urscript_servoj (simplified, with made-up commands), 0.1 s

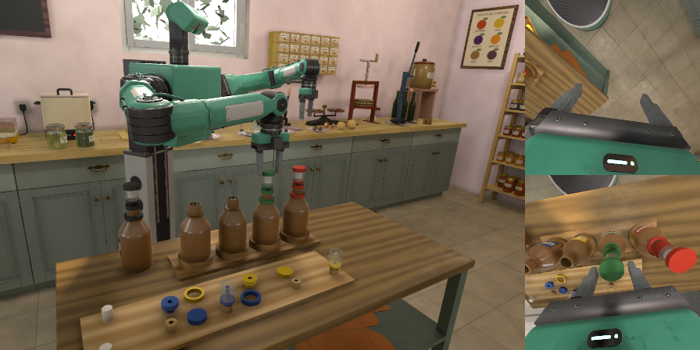R joints 85 45 -82 113 -92 95 -79, 531 -186 271, 0 0 -100, 56 83 0, 57. L joints 115 74 -99 119 103 -99 45, 463 385 380, 0 0 -100, 0 100 0, 110. Torso joints 675. Base. Camera 929 -1141 578, -38 87 -30, 91 41 4
right: servoj([1.4766, 0.7858, -1.4375, 1.9642, -1.6091, 1.6577, -1.3777])
right: rq_move(123)
left: servoj([2.0038, 1.2931, -1.7351, 2.0745, 1.7966, -1.7333, 0.7906])
left: rq_move(0)
set_torso([0.675])
set_base([0.000, 0.000, 0.0000])

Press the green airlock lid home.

right: servoj([1.4772, 0.7872, -1.4365, 1.9668, -1.6086, 1.6579, -1.3767])
left: servoj([2.0045, 1.2939, -1.7346, 2.0757, 1.7969, -1.7337, 0.7911])
set_base([0.000, 0.000, 0.0003])
